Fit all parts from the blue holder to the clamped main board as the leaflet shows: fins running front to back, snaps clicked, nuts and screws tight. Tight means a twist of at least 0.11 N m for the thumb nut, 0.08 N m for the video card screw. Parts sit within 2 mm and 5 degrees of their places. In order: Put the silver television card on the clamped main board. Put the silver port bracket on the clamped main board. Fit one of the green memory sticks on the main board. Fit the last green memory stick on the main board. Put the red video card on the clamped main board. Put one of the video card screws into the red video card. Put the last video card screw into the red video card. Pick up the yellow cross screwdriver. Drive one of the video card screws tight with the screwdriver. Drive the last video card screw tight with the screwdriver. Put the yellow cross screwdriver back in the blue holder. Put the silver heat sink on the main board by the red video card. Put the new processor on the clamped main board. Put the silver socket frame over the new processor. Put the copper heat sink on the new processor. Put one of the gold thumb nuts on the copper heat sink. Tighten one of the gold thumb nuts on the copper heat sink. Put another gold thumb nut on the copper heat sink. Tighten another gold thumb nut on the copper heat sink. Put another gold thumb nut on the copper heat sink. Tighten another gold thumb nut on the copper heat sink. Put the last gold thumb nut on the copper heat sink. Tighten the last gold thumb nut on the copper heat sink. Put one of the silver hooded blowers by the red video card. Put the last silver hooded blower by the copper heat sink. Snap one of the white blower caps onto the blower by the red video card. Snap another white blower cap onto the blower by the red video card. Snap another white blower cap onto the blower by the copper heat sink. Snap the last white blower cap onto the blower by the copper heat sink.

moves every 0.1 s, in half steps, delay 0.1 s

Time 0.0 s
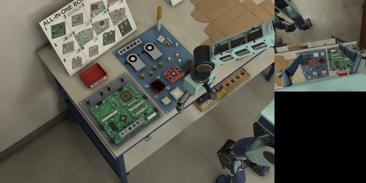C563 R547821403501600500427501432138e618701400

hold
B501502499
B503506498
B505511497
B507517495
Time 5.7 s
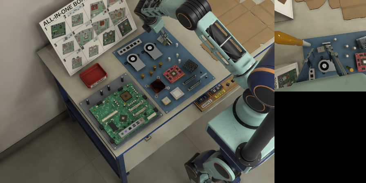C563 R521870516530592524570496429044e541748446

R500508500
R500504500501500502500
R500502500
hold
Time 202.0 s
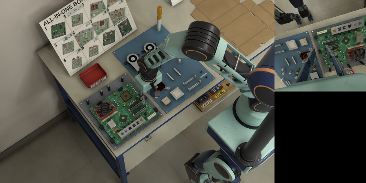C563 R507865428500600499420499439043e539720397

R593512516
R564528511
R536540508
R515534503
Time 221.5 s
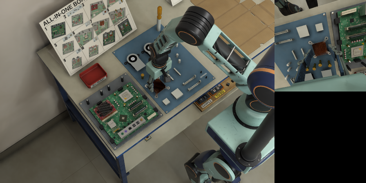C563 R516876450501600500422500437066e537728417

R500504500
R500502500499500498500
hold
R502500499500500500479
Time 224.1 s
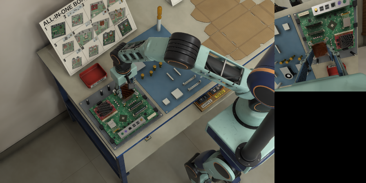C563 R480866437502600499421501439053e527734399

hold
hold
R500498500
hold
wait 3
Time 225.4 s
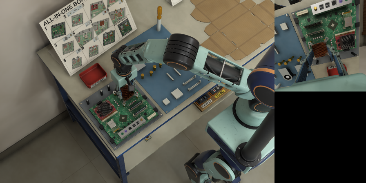C563 R480868437501600500421501439053e527735398

R500510500
R500508500
R501508502
R500510500
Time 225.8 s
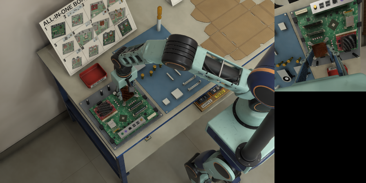C563 R480871437501600500421501439053e526736399

R500510500
R500506500
R500504500
hold
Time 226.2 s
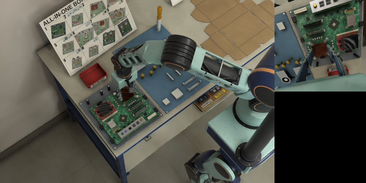C563 R480872437501600500421501439053e525737399

hold
R502500499
R502498499500500500510
R499498498500500500509
hold
R500500500
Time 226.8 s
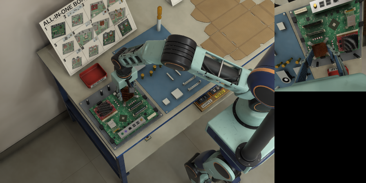C563 R480872437501600500421501439060e525737399

R501498502
R501482502
R504468505
R516464521
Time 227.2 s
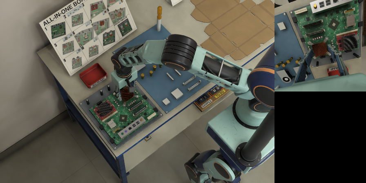C563 R480870437501600500421501439062e526736399

R531470544499500498466
R548482566
R557494580
R559500580
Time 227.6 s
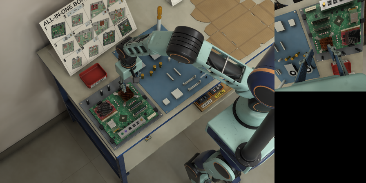C563 R487864446501600500421501439054e530731404

R553504573
R536514550
R520524530500500500500e496514521
R509522511
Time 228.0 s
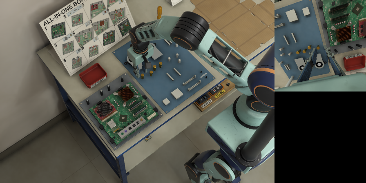C563 R498865461501600499421500439028e534731415

R504514505
R500508500
hold
hold
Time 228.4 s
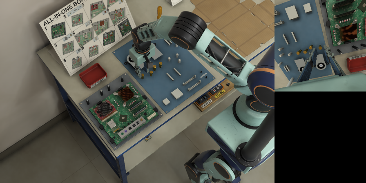C563 R499869462501600499421500439028e532733417

R500500500
hold
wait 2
R501518502
R501532502
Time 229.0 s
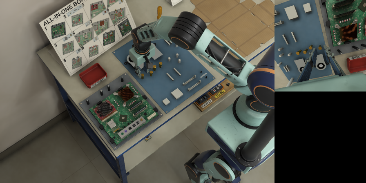C563 R499869462501600499421500439028e532733416

R501532502
R500520503501502502500
R500510500
hold
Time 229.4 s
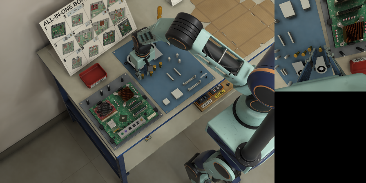C563 R499875463501600499420500440028e530737419

hold
R500500500500500500472
hold
hold
hold
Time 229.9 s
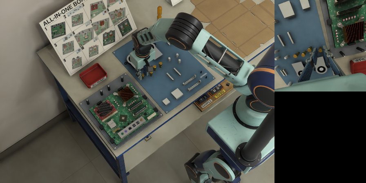C563 R499875463501600499420500440018e530737419

hold
hold
hold
hold
R500480500
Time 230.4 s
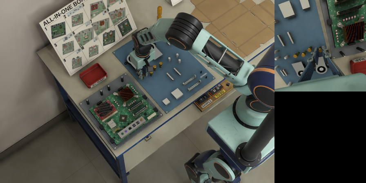C563 R499875463501600499420500440014e530737419

R500460500500498500500
R499438498500494500500
R495428496500484500500
R488442491500462500500
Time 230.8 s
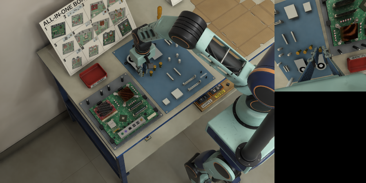C563 R499867463500600500421500438014e533732416

R482468486500440500500
R478486484500424500500
R475496481502414499500e505498506
R474500480500412500500e500502507
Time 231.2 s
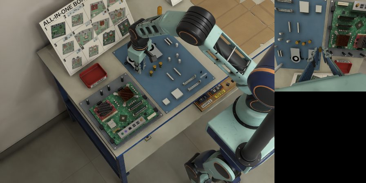C563 R496859460500600500454500411014e538726416

R473500478500412500500e504502512
R474500480500412500500e506500518
R475500481501412502500e506502518
R474500480500410503500e506502518
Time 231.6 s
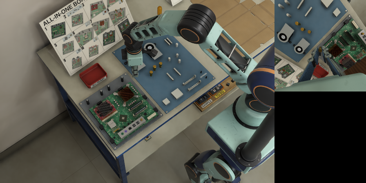C563 R490859456500600500519500402014e539727418

R474500480498410501500
R474500480500412500500
R475502481501412502500
R477502480501412502500
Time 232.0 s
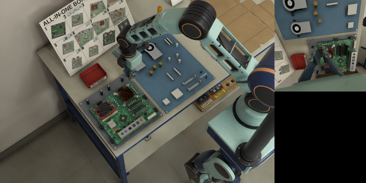C563 R484858451500600500577500436014e540728422

R474500480498412501500
R474498480498412501500
R475500481500410500500
R474500480501410502500
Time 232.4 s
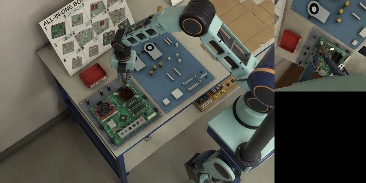C563 R479859447500600499600500498014e540730427

R474500480500410500500e494516512
R477500480500412500500
R476502478498412501500
R475500481498416501500
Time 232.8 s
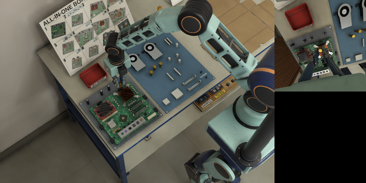C563 R473859443501600499578500562014e539733430

R479502483500426500500
R486510488501446502500
R491518492501466502500
R495516496498484501500e497518515
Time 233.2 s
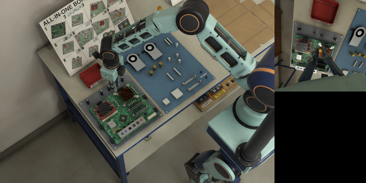C563 R469860439501600499534500594014e538738434

R499512498500494500500e501514517
R501508502e500508510
R502504499500500500500e498504501
hold
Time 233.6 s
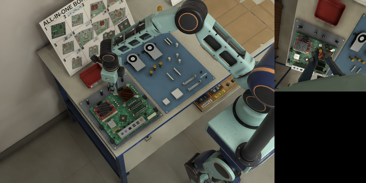C563 R468862439501600500527500596014e538741436

R500500500
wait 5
R497502502
R494504505
R495504504
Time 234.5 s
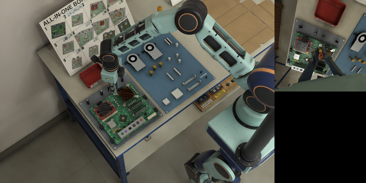C563 R468863439501600499527500596014e537741436

R497504502501500502500
hold
hold
hold
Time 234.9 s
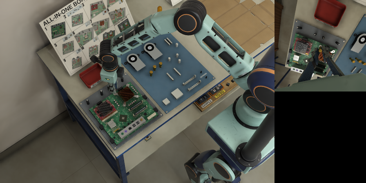C563 R467864440501600500527500596014e537742437

R500500500
R500502500502500499500
R500504500
R500508500
R500510500
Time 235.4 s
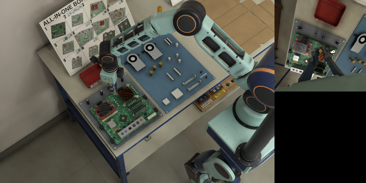C563 R467864440501600500527499596014e536742436

R500510500
R500510500
R500512500
R500510500
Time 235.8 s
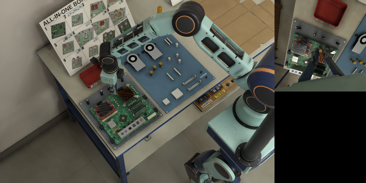C563 R467867440501600500527499596014e536743436

hold
hold
R501502502500546500500
R501502502500590500500
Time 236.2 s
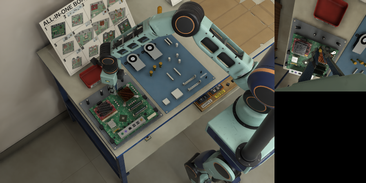C563 R467867440501600500531500595014e535744436

R500502500502606499500
R498502501502608499500
R498502501502608499500
R500502503502604499500
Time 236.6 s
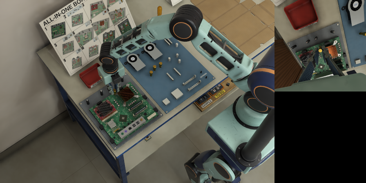C563 R467867440501600500590499544014e533742431

R500500503502606499500
R500500503502606499500e483492458
R500500503502608499500
R498500501503604498500
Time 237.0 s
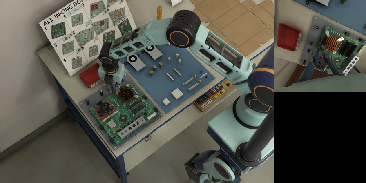C563 R467867439501600499594499465014e530740423

R498500504502606499500
R498500504503606500500
R498500504503608500500
R498500504503606500500
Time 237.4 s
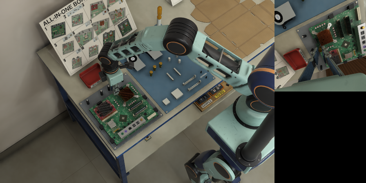C563 R468867439501600500540499408014e527739416

R498500504503608500500
R498500504503608500500
R498500504503606500500
R496500505503604500500e487512460
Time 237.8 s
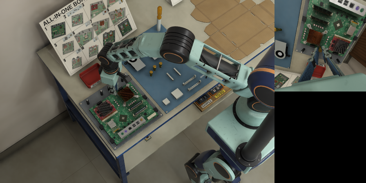C563 R468868439501600500460500408014e525740408

R496500505503606500500
R496500505503604500500
R496498505503608500500
R496498505503608500500
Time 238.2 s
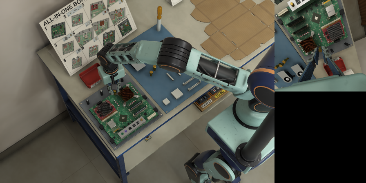C563 R468868439501600499406501466014e522743401

R496498505503606500500e488516461
R496498505504606502500
R496498505504604502500
R496498505503606500500
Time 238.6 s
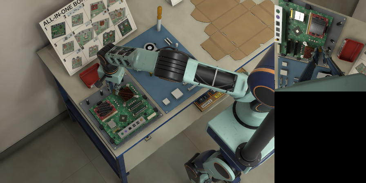C563 R467868439501600500410501544014e520746394

R498498507501608502500
R496498505504604502500e490522470
R496498505503606500500
R496498505503606500500
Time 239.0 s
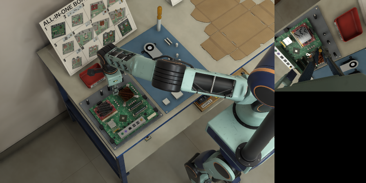C563 R467868439502600499470501596014e518750388

R496498505504608502500e492524470
R496498505504598502500
R496498505504560502500
R496498505501512502510
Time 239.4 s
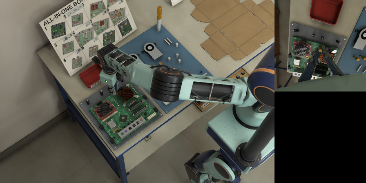C563 R467868439501600500543500590014e517754382

R496498505501458502508
R496498505502414499500e504486512
R502500499502396499500
R502502499500392500500
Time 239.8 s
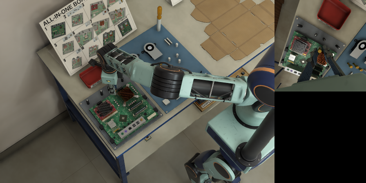C563 R467867440501600500505500600023e517753384

R503500500499392498500
R500500500499394498500
R499500498500394500500e507484522
R503500500500394500500
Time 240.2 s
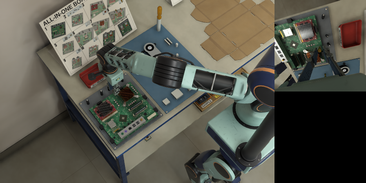C563 R467868440501600500430501572023e519748390

R503500500499392498500
R500500500499392498500
R500500500500394500500
R500500500500396500500
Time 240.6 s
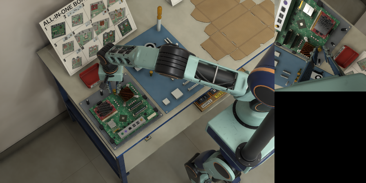C563 R467868440501600500400501497023e521745396

R500498500499396498500
R500500500499392498500
R500500500500394500500e509492528
R500500500500394500500
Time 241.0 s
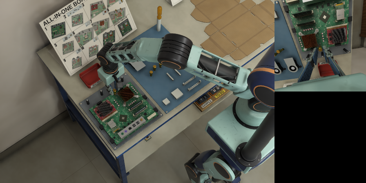C563 R467868440501600500433501426023e523742403

R502500499499394498500
R500500500499392498500
R500500500500394500500
R500500500500392500500
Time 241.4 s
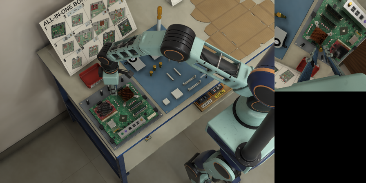C563 R467868440501600501509500400023e526740410

R500500500499396498500
R500500500499396498500e510500530
R500500500497394500500
R502500499498392501500
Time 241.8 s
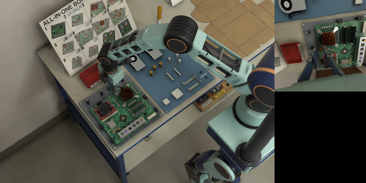C563 R467867440501600501578499438023e528740418

R500502500500394500500
R499500498500392500500
R500500500498394501500
R503500500498394501500e512506529
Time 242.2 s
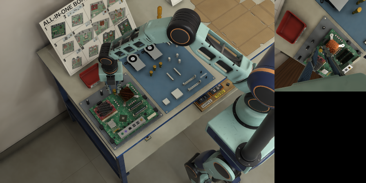C563 R467867440501600501599499515023e531741426

R502502499500394500500
R500502497500392500500
R500500500499394498500
R498498501497402500500
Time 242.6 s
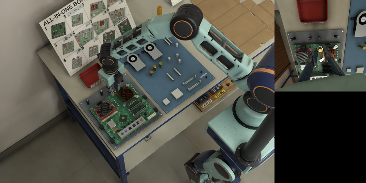C563 R467868440501600501557499582023e534742432

R500500500498438501500
hold
R499500498500498500500
R499500498500500500477
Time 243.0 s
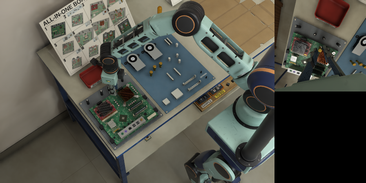C563 R467867440501600500523500597023e536744437

hold
hold
hold
hold
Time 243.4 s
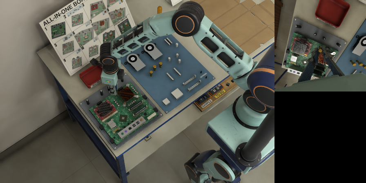C563 R467868440501600500523500597015e536744437

hold
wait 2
R500498500500546500500
R500498503500592500500
R498498501502606499500
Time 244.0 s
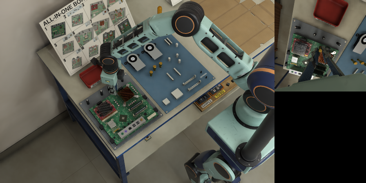C563 R467868440501600500536500593014e535744436

R498498501502606499500
R500498503502606499500
R500498503503608500500e484488459
R500498503503608500500
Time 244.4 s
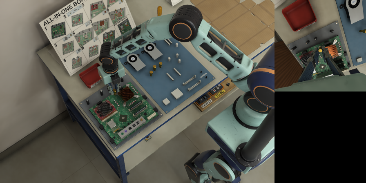C563 R467868440501600499592499538014e533742430

R500498503502608499500
R500498503502608499500
R500498503502606499500
R498498504502608499500
